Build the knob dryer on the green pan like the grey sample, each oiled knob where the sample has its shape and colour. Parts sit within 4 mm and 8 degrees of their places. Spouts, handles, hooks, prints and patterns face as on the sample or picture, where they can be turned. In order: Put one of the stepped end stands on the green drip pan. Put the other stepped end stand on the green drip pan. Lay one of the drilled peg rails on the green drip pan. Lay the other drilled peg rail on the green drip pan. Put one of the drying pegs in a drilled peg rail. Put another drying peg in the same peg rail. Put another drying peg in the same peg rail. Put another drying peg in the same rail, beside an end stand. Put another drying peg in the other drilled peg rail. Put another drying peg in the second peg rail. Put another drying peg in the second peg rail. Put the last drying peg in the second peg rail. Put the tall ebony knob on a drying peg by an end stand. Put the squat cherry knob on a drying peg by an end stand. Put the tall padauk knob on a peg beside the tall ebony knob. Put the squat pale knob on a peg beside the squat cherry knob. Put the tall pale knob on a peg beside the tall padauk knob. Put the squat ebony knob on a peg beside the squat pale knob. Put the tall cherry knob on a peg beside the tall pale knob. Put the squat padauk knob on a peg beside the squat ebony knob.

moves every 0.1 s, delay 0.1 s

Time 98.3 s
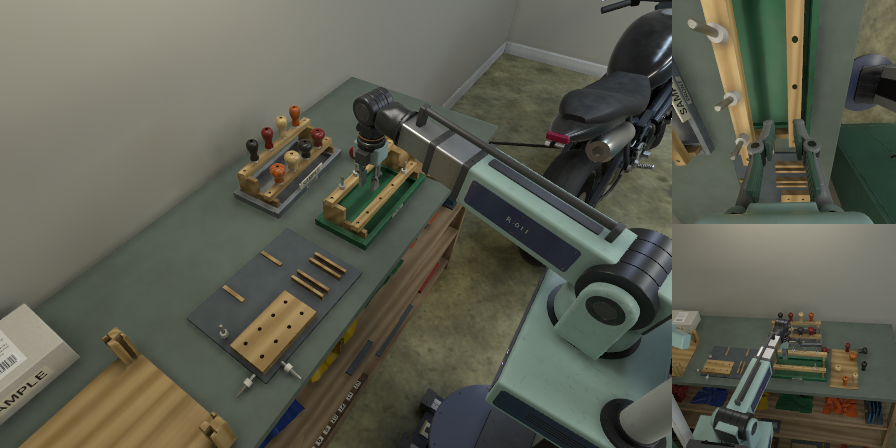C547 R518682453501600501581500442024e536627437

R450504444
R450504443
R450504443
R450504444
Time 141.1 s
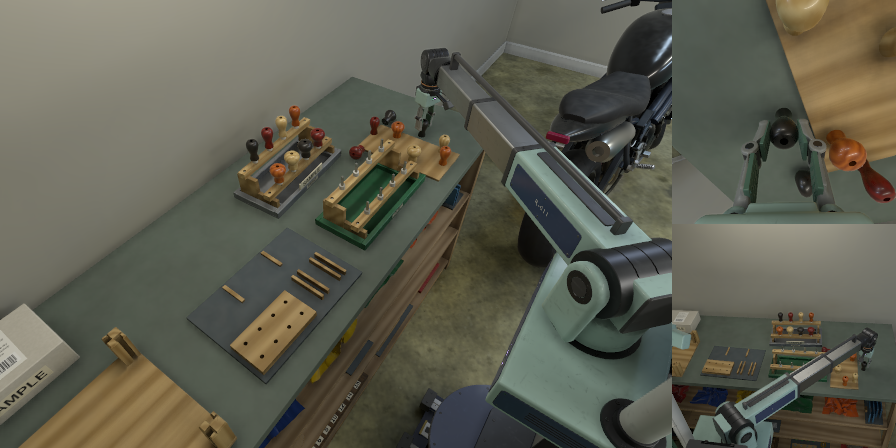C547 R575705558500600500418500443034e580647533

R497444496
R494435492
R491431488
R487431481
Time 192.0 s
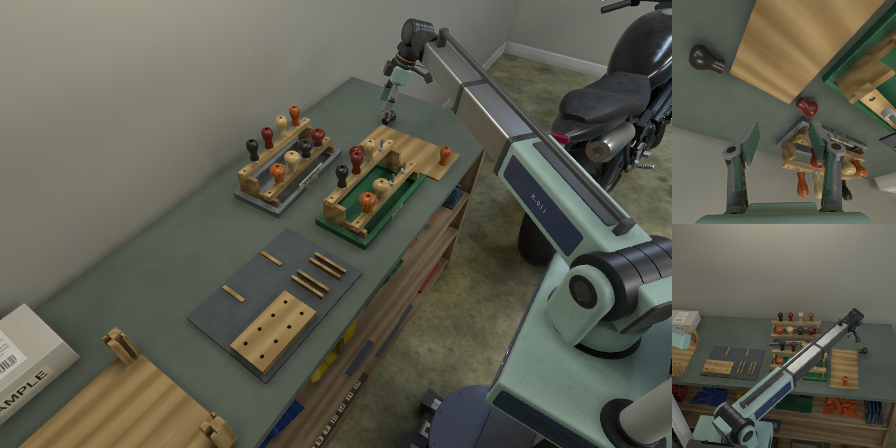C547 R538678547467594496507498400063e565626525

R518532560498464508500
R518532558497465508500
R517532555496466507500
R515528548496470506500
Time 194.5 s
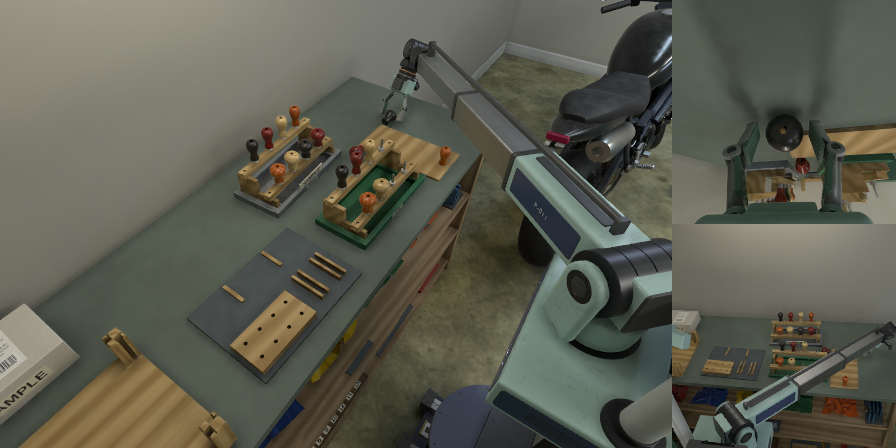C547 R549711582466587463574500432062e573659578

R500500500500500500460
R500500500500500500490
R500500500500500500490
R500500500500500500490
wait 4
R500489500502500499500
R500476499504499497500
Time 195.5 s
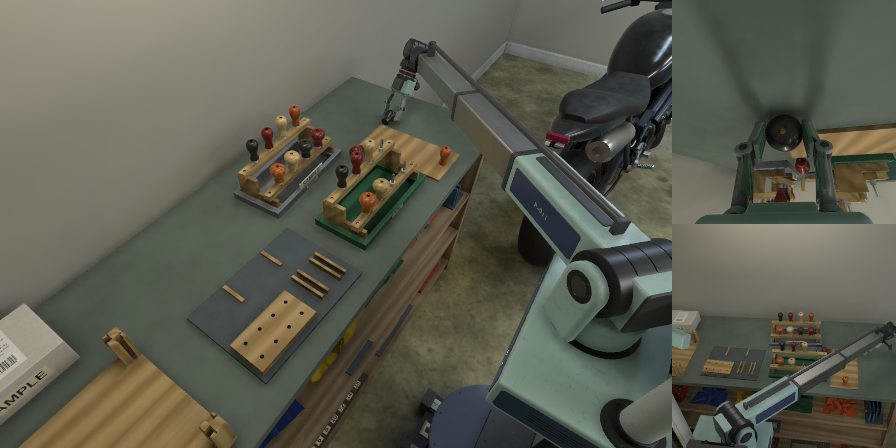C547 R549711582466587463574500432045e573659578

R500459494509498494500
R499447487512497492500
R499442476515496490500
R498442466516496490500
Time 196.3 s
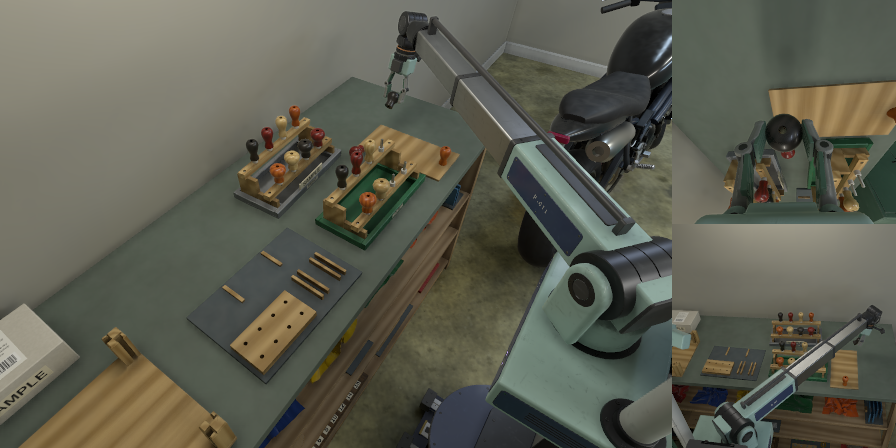C547 R548682565485598488579504438045e564629552

R494480431517496489500
R494482431517496489500
R494483431518496489500
R494484430517495489500
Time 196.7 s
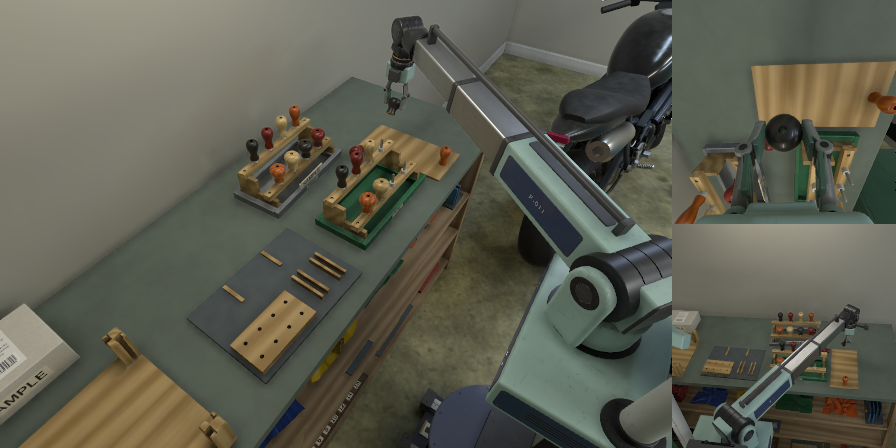C547 R546676544497600506582506443045e557622521

R493484430517495489500
R493483430517495489500
R493483430517496489500
R494484430517496489500
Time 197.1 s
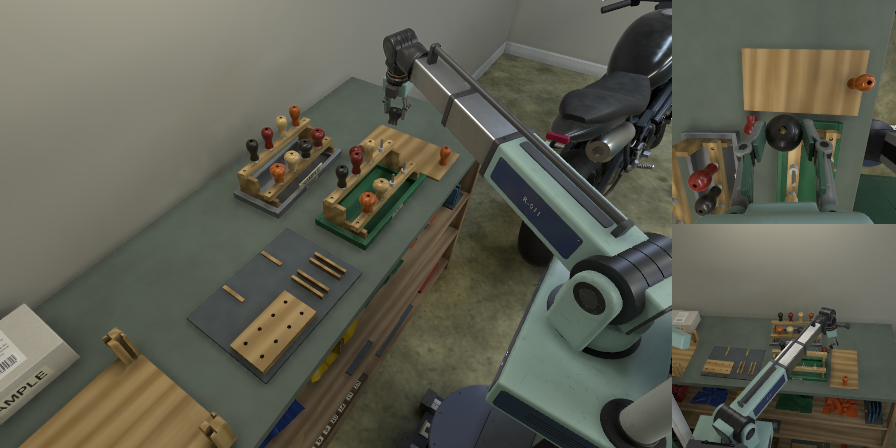C547 R543670522508596525586506449045e551619489

R494484430517496489500
R493484430518496489500
R493488429518495489500
R493494429517495489500
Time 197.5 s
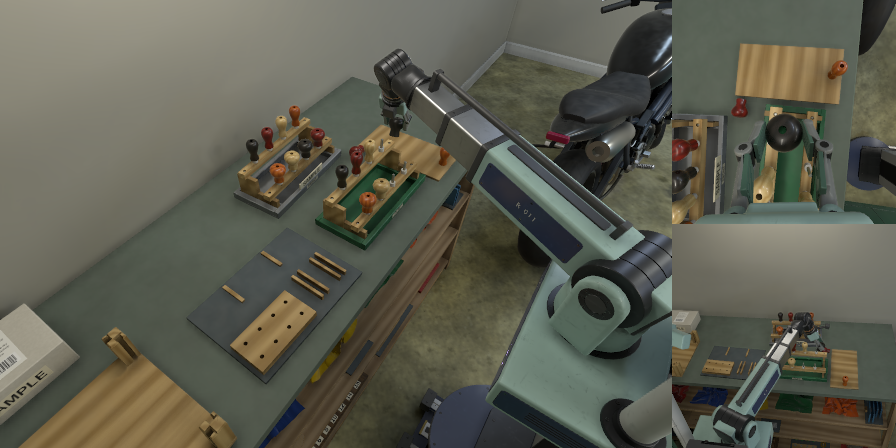C547 R541665499518588544589505454045e545619458

R494506433517496489500
R495519440516496489500
R496529456515496490500
R497533472512497492500
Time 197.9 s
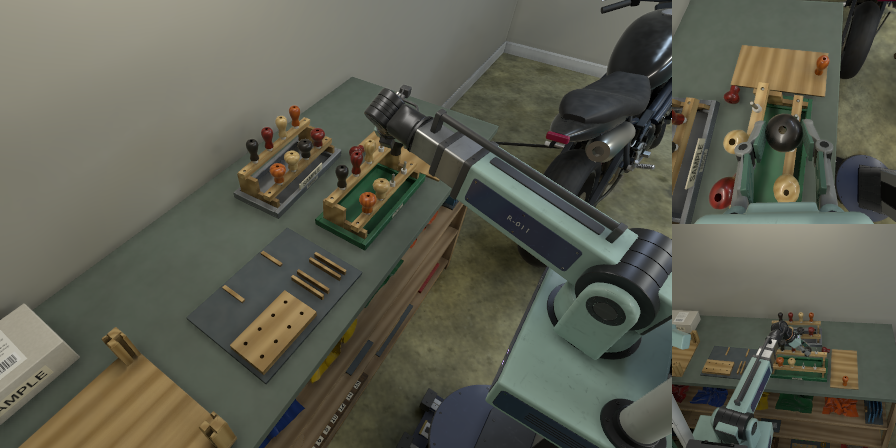C547 R539668479526576560591502459045e542625429

R498530486508498495500
R499523494
R500514498502499499500
R500507499
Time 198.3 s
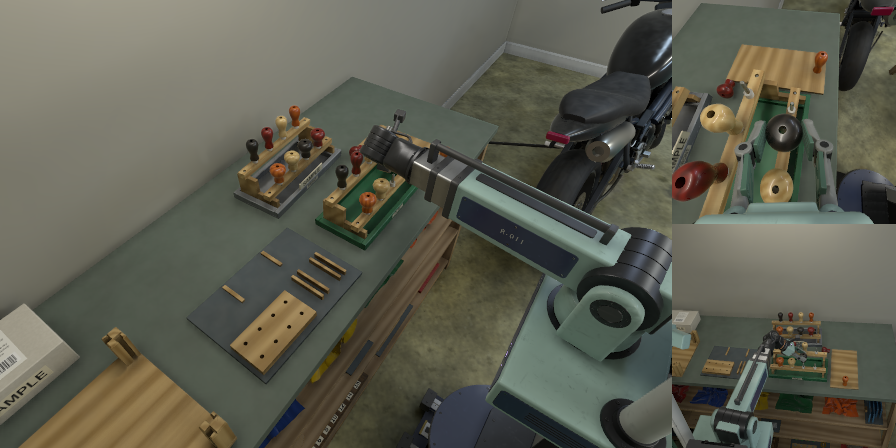C547 R539677474528568567592500461045e541638418

hold
hold
hold
hold
R501502500501500504500
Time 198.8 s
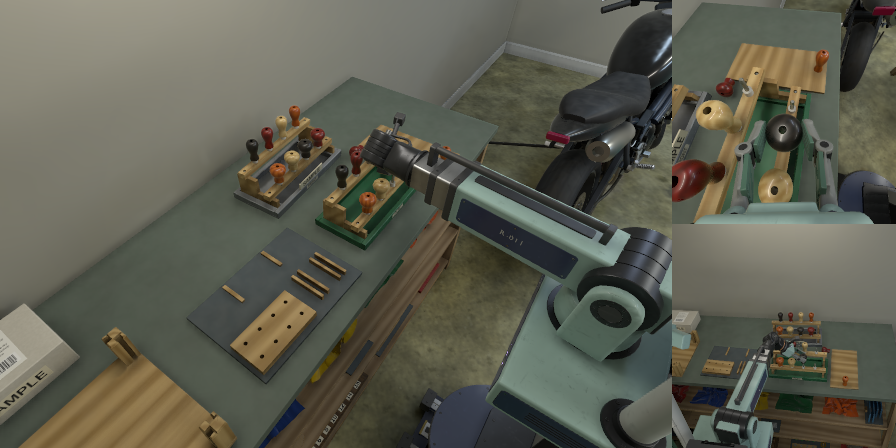C547 R539678473528568568592500461045e541639418

R501504501502500507500
R501506500502500508500
R500506500502500506500
R500506500
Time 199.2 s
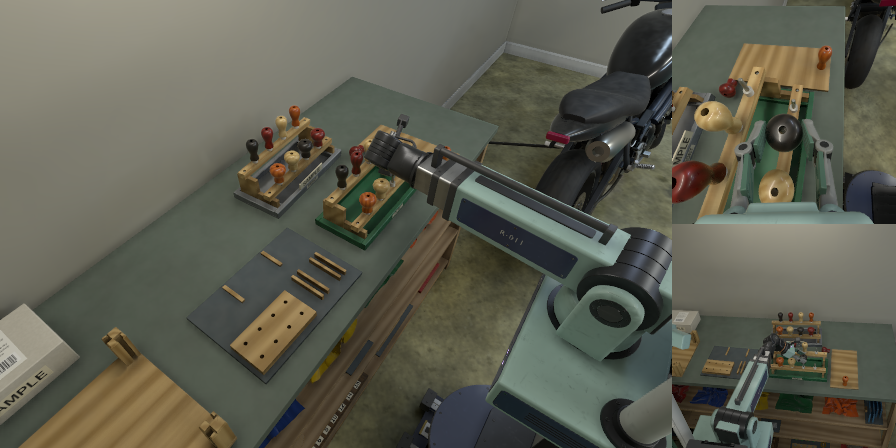C547 R539679474523568569592508461045e544640417

R500507500
R500507500
R500508500
R499508500
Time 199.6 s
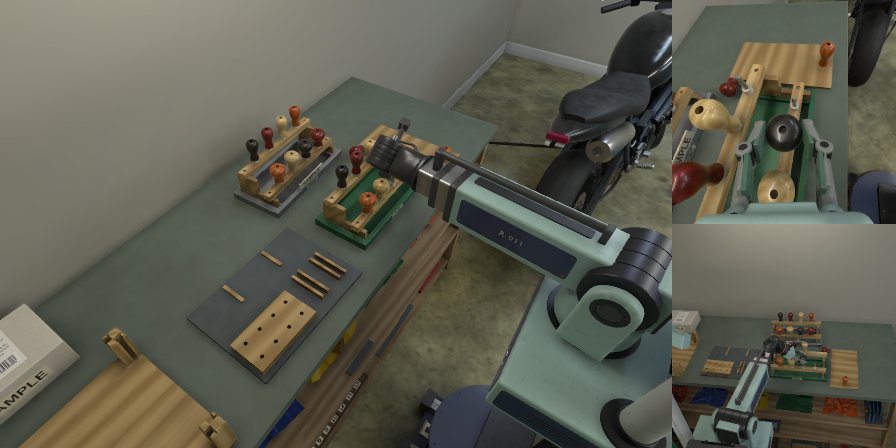C547 R539681474523568570592509461045e544641417

R500508500
R500507500
R500507500
R500507500
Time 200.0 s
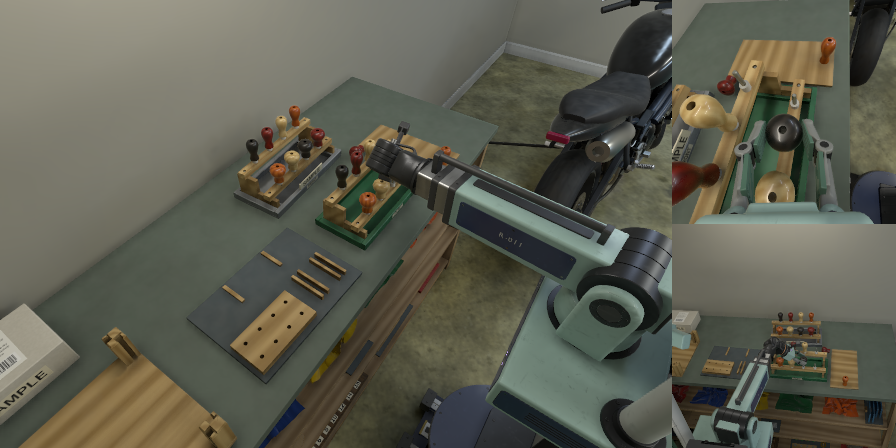C547 R539684474523568570592509461045e544643417

R500507500
R500508500
R500508500
R500508500
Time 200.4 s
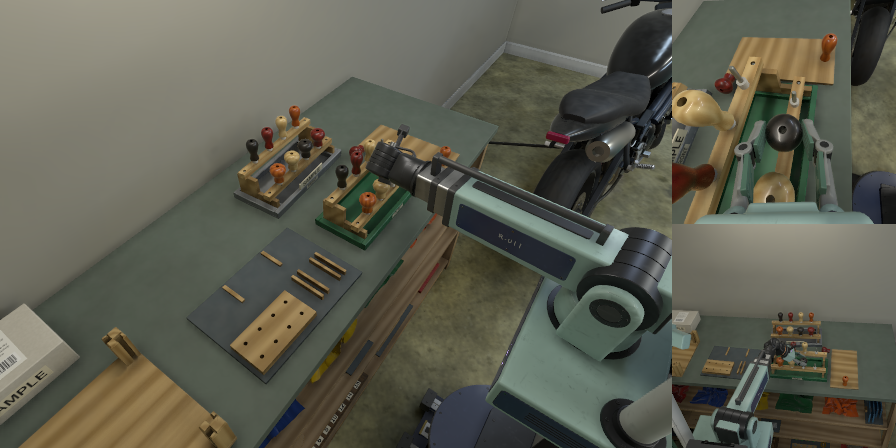C547 R539686474523568570592509461045e544645417

R500507500
hold
hold
R500500500
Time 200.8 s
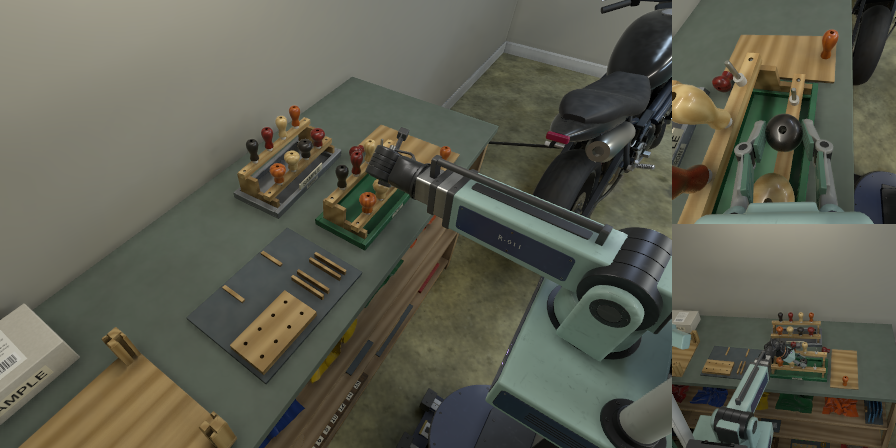C547 R539688474523568570592509461045e544647417

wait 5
R499500500500500500512
hold
hold
R500500500
hold
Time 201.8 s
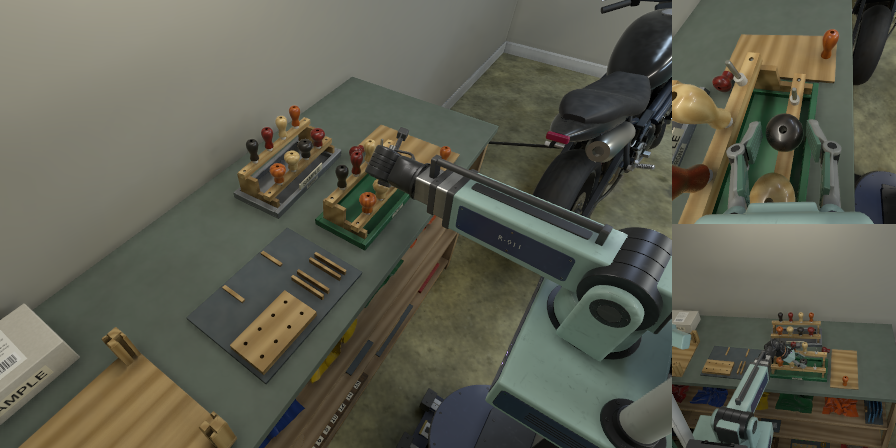C547 R539688474523568570592509461057e544647417

hold
R501489500499502501500
R501475500498504503500
R502458501495511507500
R506446503493518511500
R513440510490524514500
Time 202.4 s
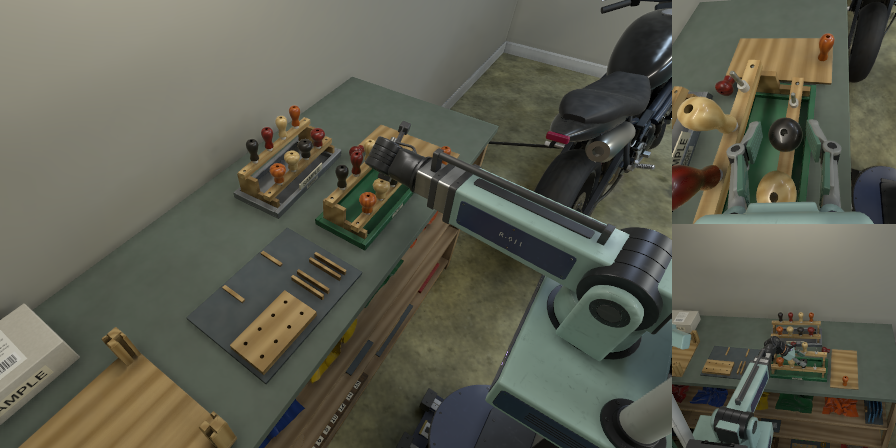C547 R539682474524570567590511457057e544641418

R522442519489527515493
R533459530489528516500
R542480538489529516500
R548503543489529516500
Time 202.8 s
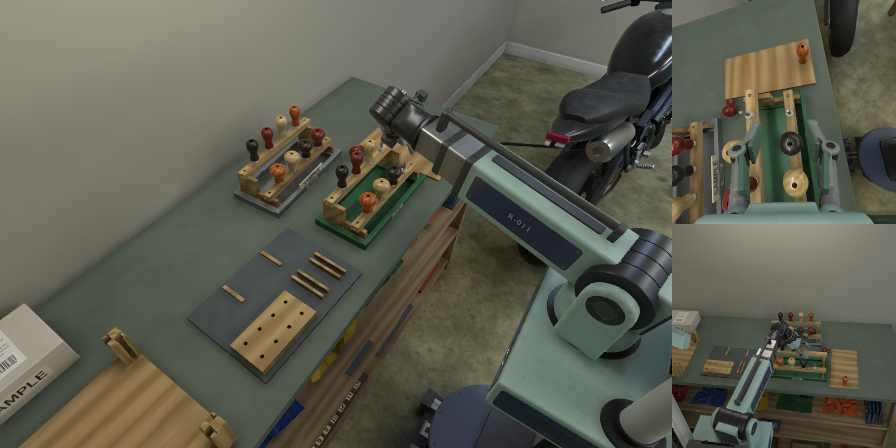C547 R545664478528581552573518434050e545622431

R549519544489529516500
R549529544489529516500
R548534543489529517500
R548537543488529517500
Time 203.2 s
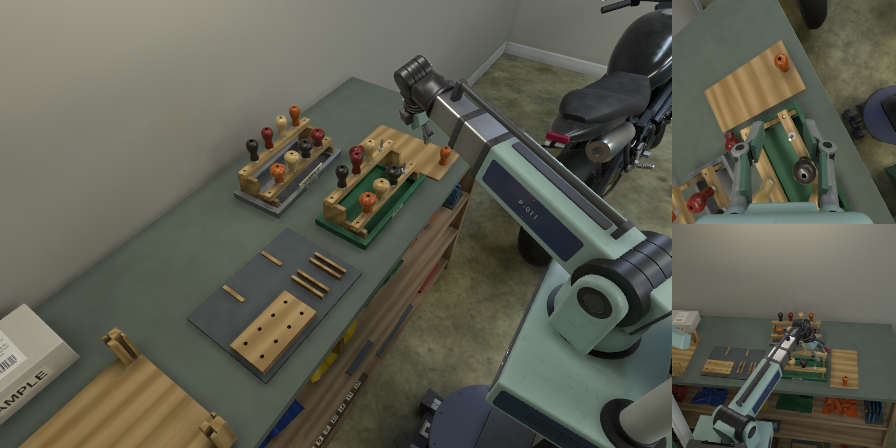C547 R560668492525591532544519412050e557620452

R547538543488528517500
R545539542489528516500
R542540539489527516500
R536538532491524514500
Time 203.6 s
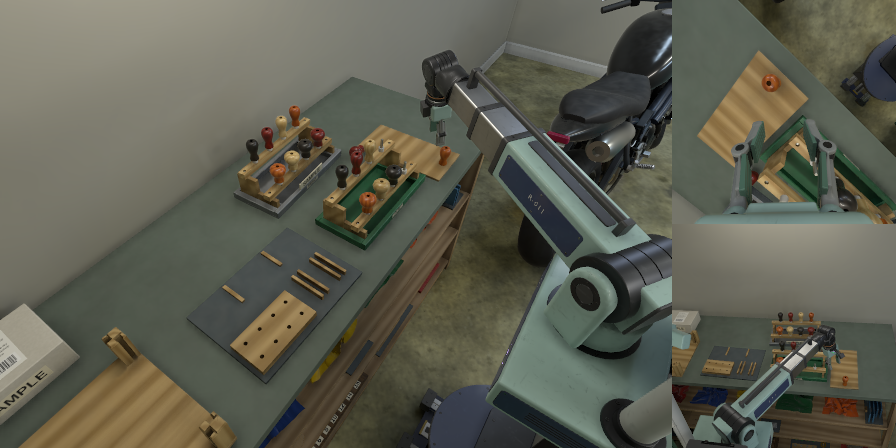C547 R574679506515598514512512401050e574626474

R528534525492520512500
R518527516494515508500
R510520510496511506500
R505513505
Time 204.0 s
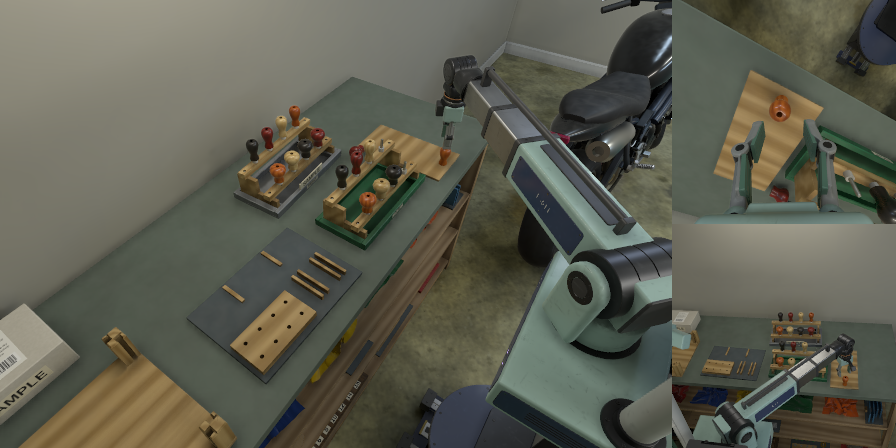C547 R584691515503600502487502401050e588634489

hold
hold
hold
hold
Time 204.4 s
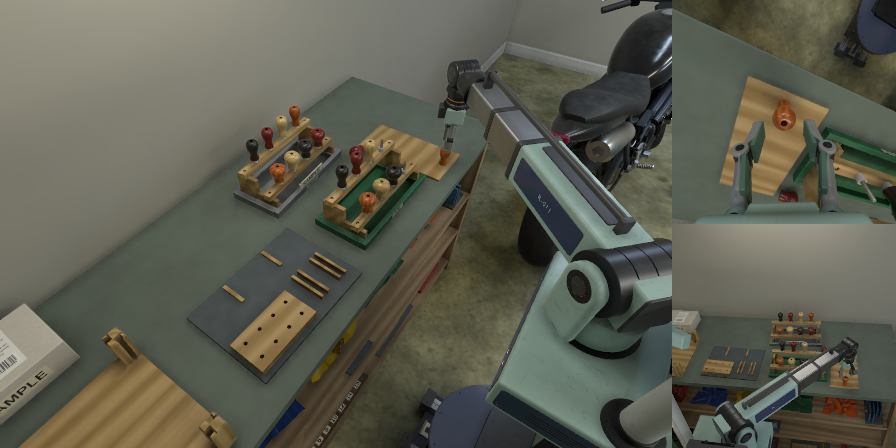C547 R586694516500600500482500402050e590637491

R500507500
R500515499
R500521499
R500522500
R500519500
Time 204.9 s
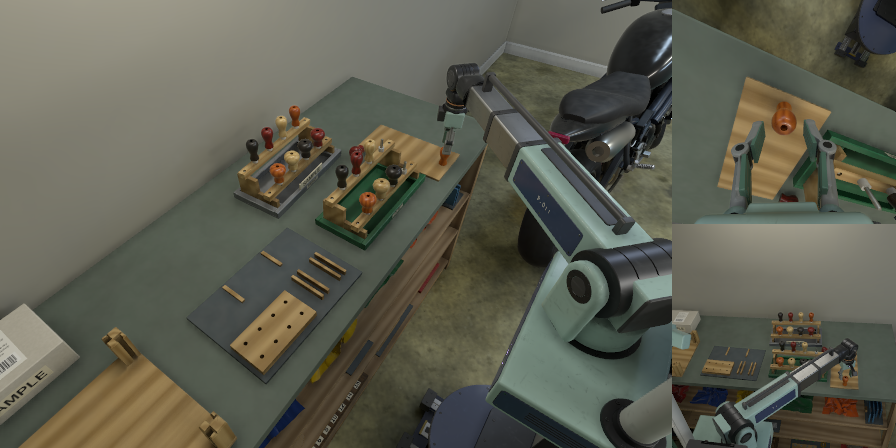C547 R586698516500600500482500402050e590642491

R500514500
R500509500
hold
hold
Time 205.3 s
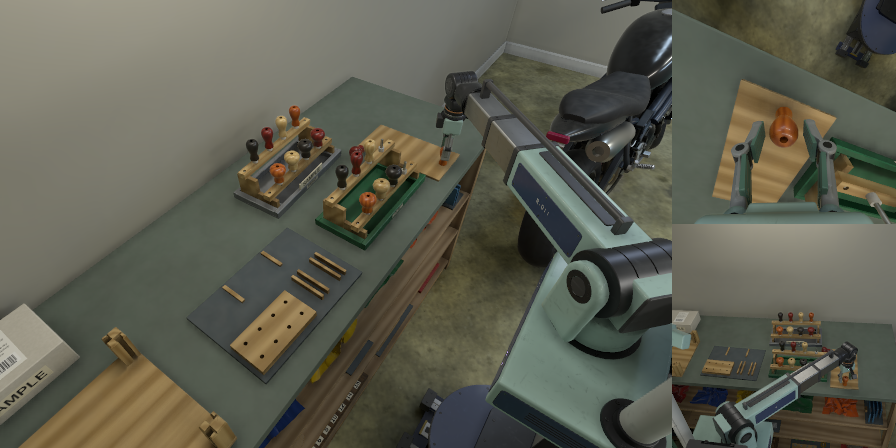C547 R586703516500600500482500402050e590645491

R500500500500500500460
R500500500500500500460
R500500500500500500460
R500500500500500500460
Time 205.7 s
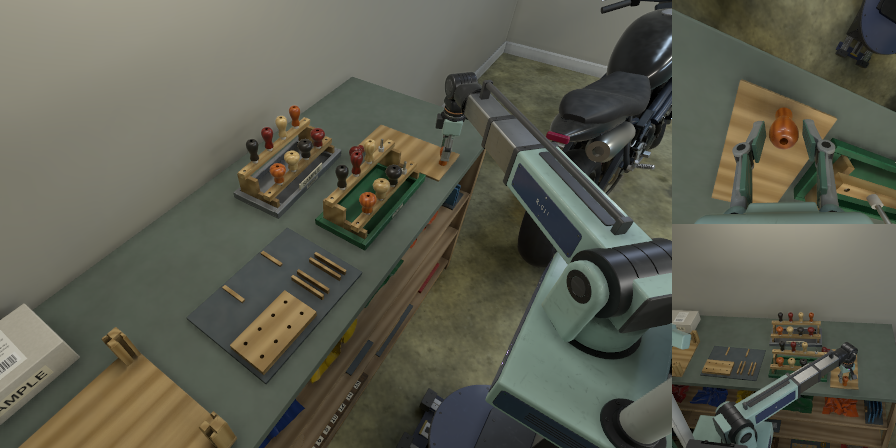C547 R586703516500600500482500402040e590645491

hold
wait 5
R500490500
R499478500
R495461498
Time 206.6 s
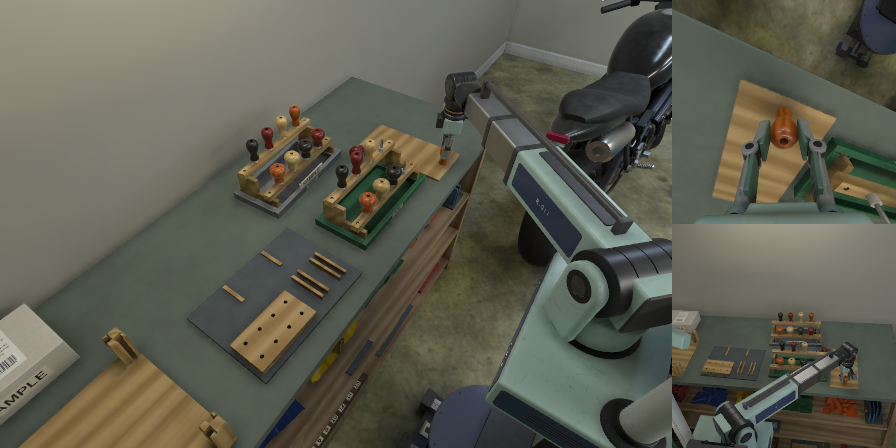C547 R586702516500600500482500402034e590645491

R490450497
R480443494
R471443492
R461448489
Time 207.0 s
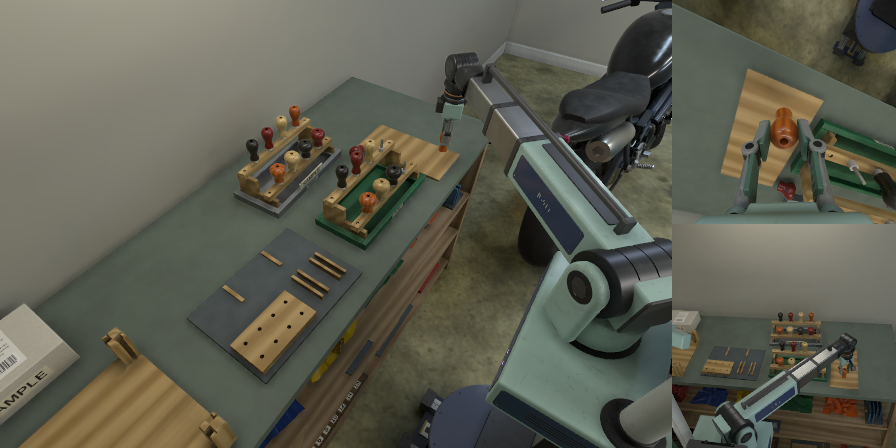C547 R581684514500600500482500402034e586629490

R452454486
R445462484
R440469482
R437476482
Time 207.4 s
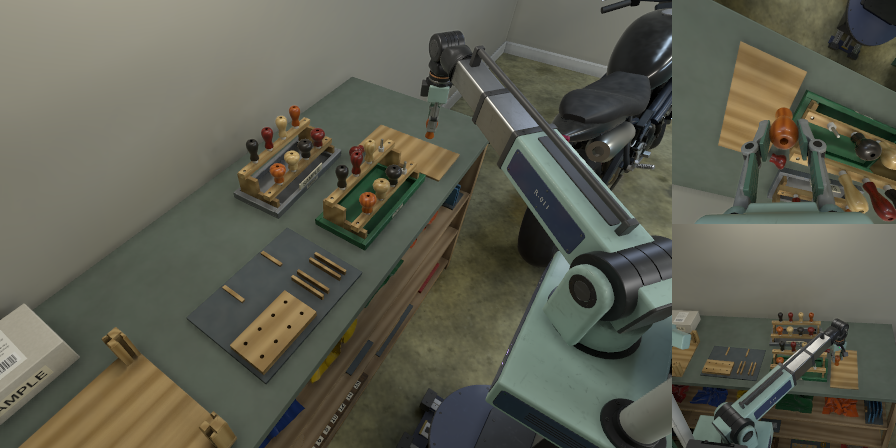C547 R567672510500600500482500402034e576619487

R436479482
R436482482
R438484482
R445488484
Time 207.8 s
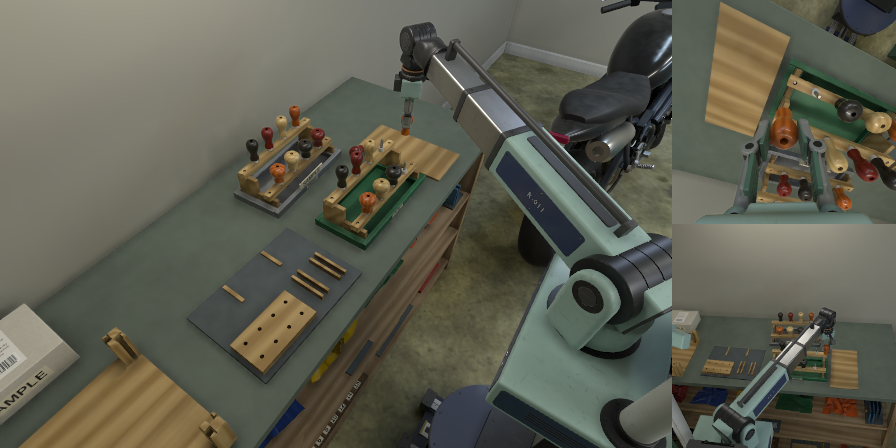C547 R547665505500600500482500402034e559613483

R455493486
R469500491
R482506495
R492507498
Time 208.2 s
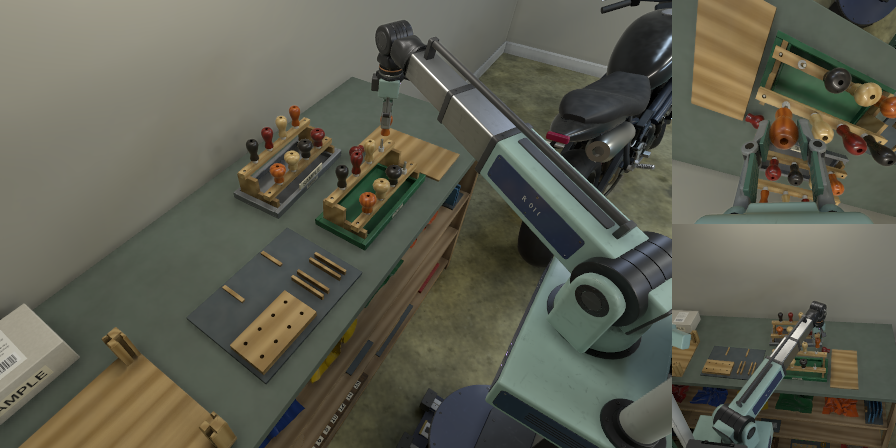C547 R533663501500600500482500402034e546611479

hold
hold
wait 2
R500501500
R500503500
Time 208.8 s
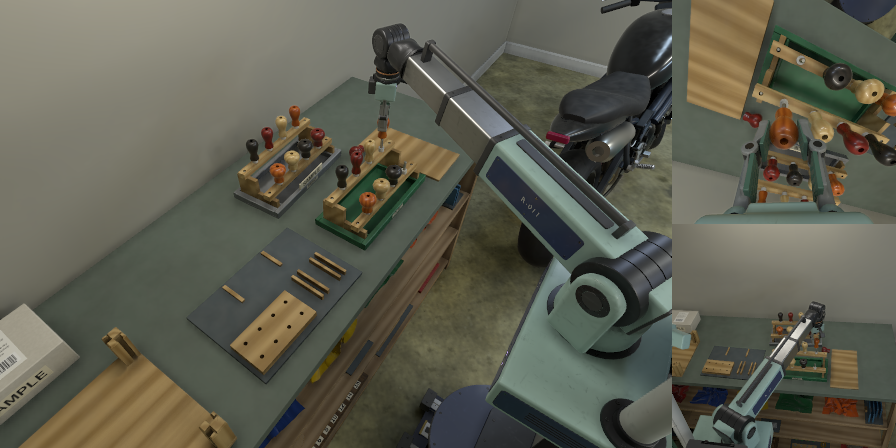C547 R532665500500600500482500402034e544612479

R500505500499500501500
R500506500
R501507500
R500507500
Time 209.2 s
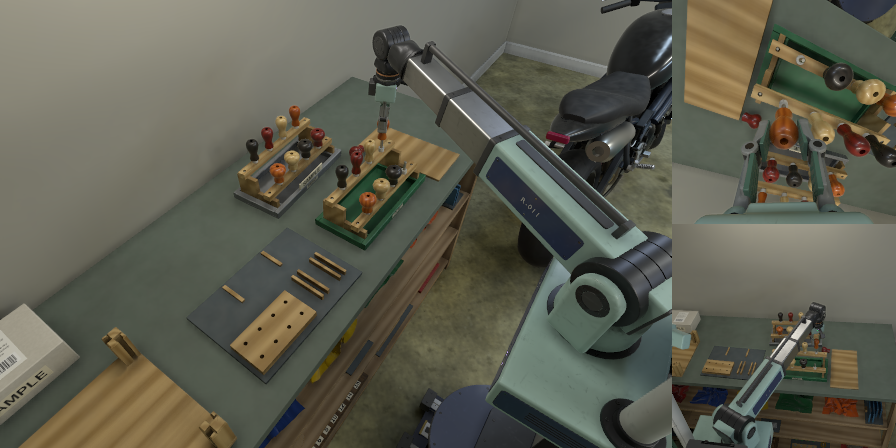C547 R532666500499600499482499402034e544613479

R500507500
R500507500
R500508500
R500508500
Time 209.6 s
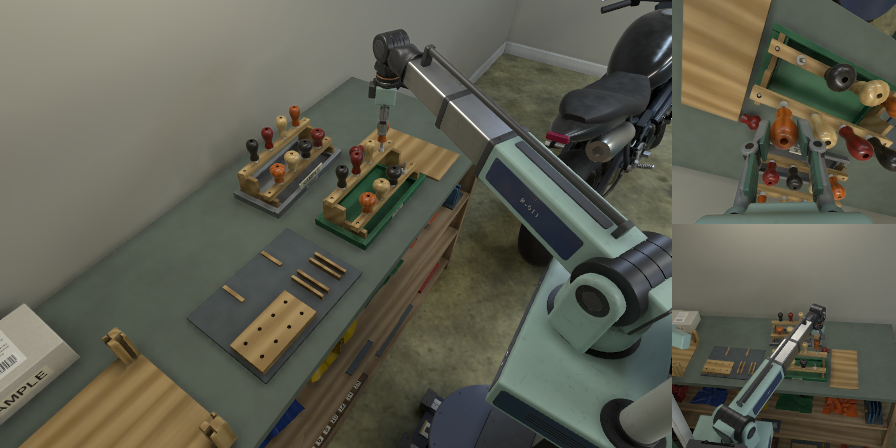C547 R532669500499600499482499402034e544615479

R500507500
R500507500
R500507500
R500507500
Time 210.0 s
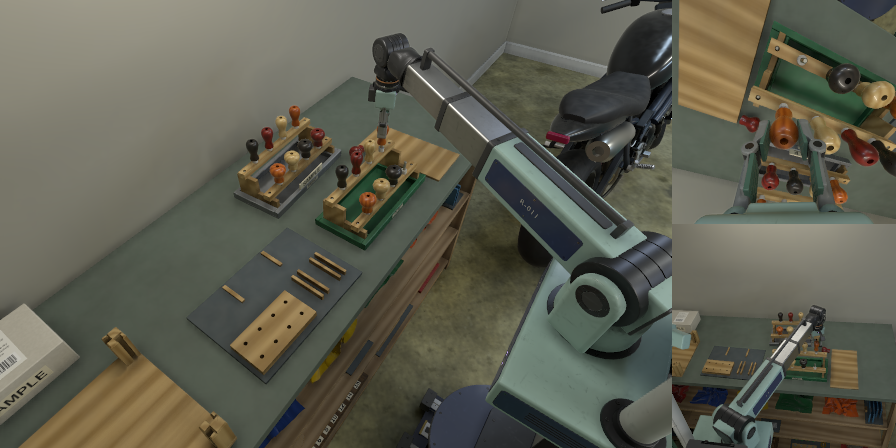C547 R532671500499600499482499402034e544617479

R500507500
R500507500
R500507500
R500507500
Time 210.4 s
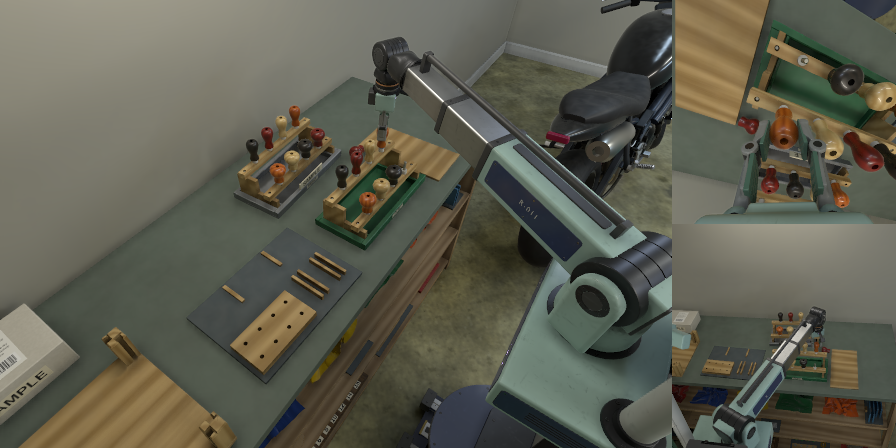C547 R532673500499600499482499402034e544619479

R500506500
hold
hold
hold
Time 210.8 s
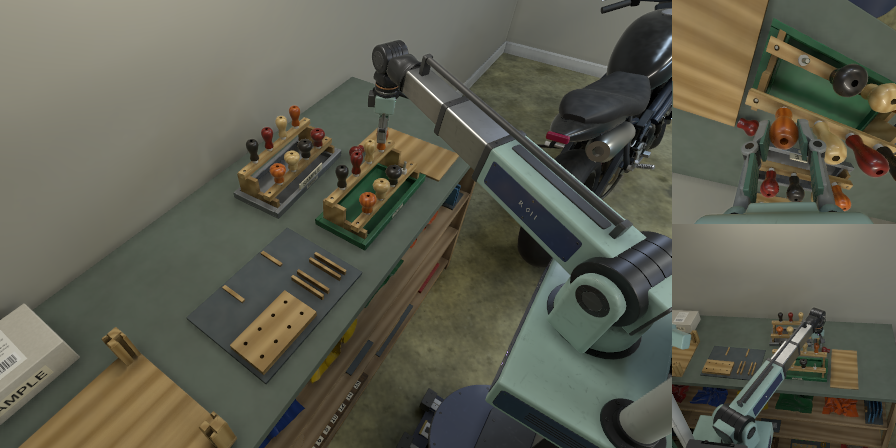C547 R532675500499600499482499402034e544621479

R500500500500500500512
hold
hold
hold
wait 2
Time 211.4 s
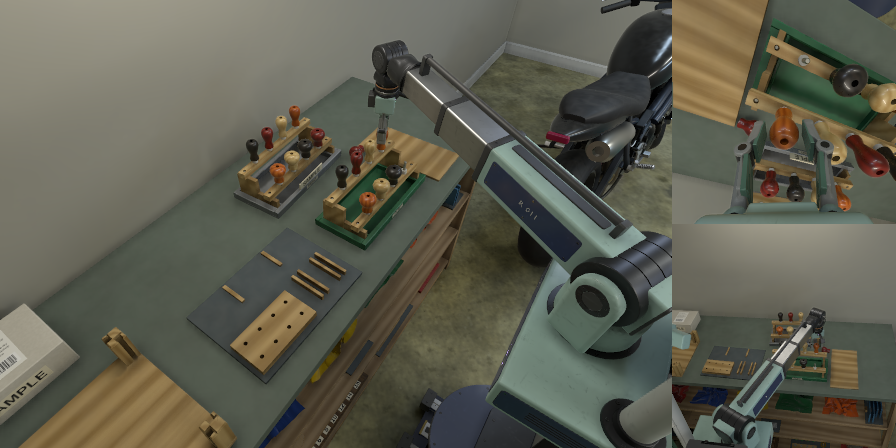C547 R532675500499600499482499402046e544621479

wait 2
R500490500500503500500
R499477501501508501500
R497462504502519503500
R493453509502530505514
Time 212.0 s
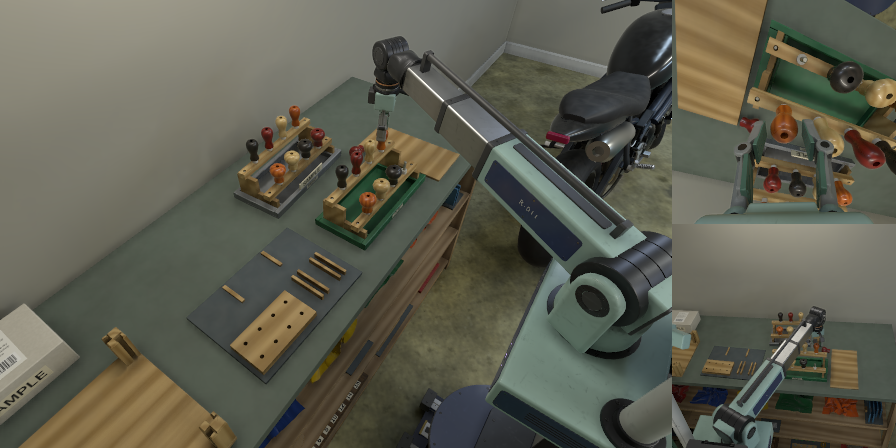C547 R532671501498600500477499403046e545619479

R485452519503539506500
R478458529504543506500
R471472538505544506500
R467488544506545506500
